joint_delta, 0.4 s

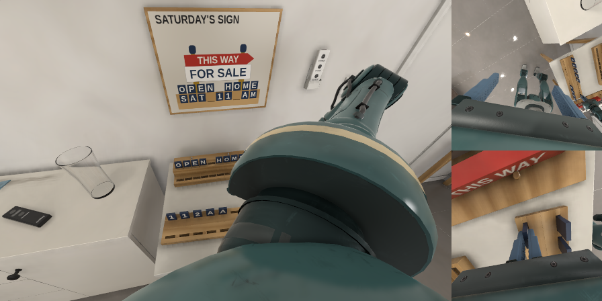R joints 48 107 -118 119 -127 27 -6, 102 -481 48, 0 -1 -100, -62 78 0, 8. L joints 145 37 -113 98 -46 98 -124, 383 163 541, 0 0 -100, 0 -100 0, 110. Torso joints 472. Base. Head -58 40. Camera 74 -72 649, 41 -65 -64, -85 -53 0

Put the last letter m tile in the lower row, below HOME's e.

R491523522519522511475492 L500501500501500500500500 B500500500 E501500
